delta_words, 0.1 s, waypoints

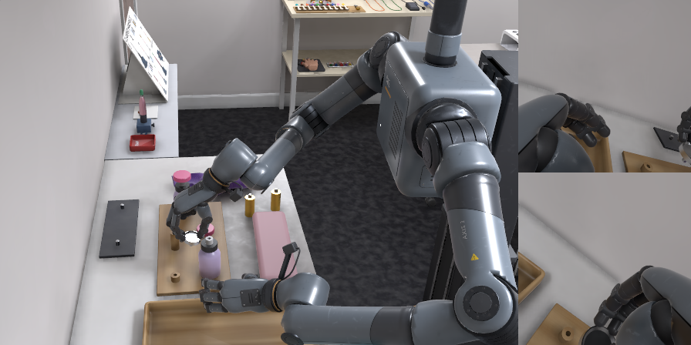R -140 862 1148, -1 100 1, -99 -1 -11, 26, tips 17 25 123, 25 67 124, 6 68 124, -14 43 56. L -49 869 988, -30 50 81, 94 0 35, 72, tips 16 -2 124, 28 -91 124, 6 -91 124, -17 -91 121. Base. Camera 1002, 1 51 86, 100 -2 0

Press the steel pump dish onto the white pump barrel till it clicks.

R right 24 up 16 away 11 ccw 16 close 26t502522493i499491498m500490497r500500500 L right 0 open 1t500501500i500500500m500499500r500500500 B500500500
